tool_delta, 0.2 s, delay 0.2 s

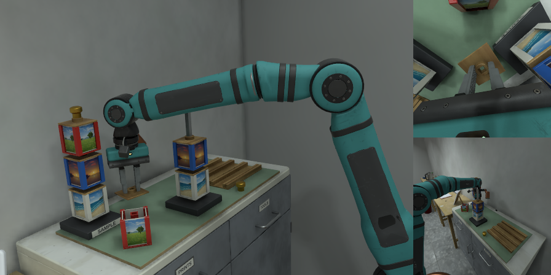R -239 418 1060, 0 100 0, -94 0 -34, 26. Camera 520, -1 26 97, 100 6 0

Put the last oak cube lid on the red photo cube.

R619516473500500552475
